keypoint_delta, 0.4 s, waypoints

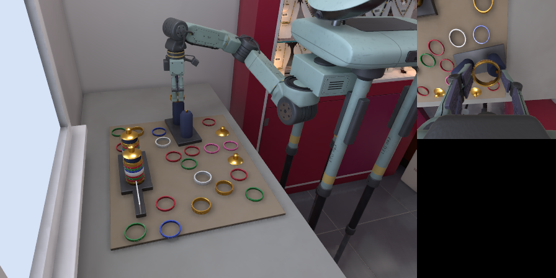R -105 515 1066, 0 100 -1, -18 1 98, 58. Base. Camera 691, 2 56 83, 100 -4 0

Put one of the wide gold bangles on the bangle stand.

R500506525497501512502501492
